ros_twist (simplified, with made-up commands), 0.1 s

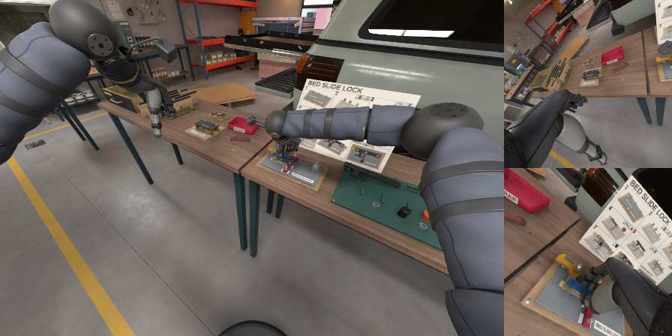R 664 -160 51, 5 -3 -100, 80 -60 6, 9, tips 15 34 124, 24 58 125, 7 58 125, -10 42 56, -22 41 51. L 574 203 248, 0 0 -100, -100 0 0, 96, tips 15 12 123, 21 -106 124, 4 -106 125, -13 -107 122, -28 -104 102. Base. Camera 135 -5 453, 75 -5 -66, -6 -100 0

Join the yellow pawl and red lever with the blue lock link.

right_twist: {linear: {x: 0.015, y: 0.002, z: -0.006}, angular: {x: 0.08, y: -0.09, z: 0.26}}
right_gripper: {position: 0.000}
right_thumb: {thumb_x: 0.000, thumb_y: 0.000, thumb_z: 0.000}
right_index: {index_x: 0.000, index_y: 0.000, index_z: 0.000}
right_middle: {middle_x: 0.000, middle_y: 0.000, middle_z: 0.000}
right_ring: {ring_x: 0.000, ring_y: 0.000, ring_z: 0.000}
right_little: {little_x: 0.000, little_y: 0.000, little_z: 0.000}
left_twist: {linear: {x: 0.000, y: 0.000, z: 0.000}, angular: {x: 0.00, y: 0.00, z: 0.00}}
left_gripper: {position: 0.096}
left_thumb: {thumb_x: 0.000, thumb_y: 0.000, thumb_z: 0.000}
left_index: {index_x: 0.000, index_y: 0.000, index_z: 0.000}
left_middle: {middle_x: 0.000, middle_y: 0.000, middle_z: 0.000}
left_ring: {ring_x: 0.000, ring_y: 0.000, ring_z: 0.000}
left_little: {little_x: 0.000, little_y: 0.000, little_z: 0.000}
cmd_vel: {linear: {x: 0.000, y: 0.000}, angular: {z: 0.00}}
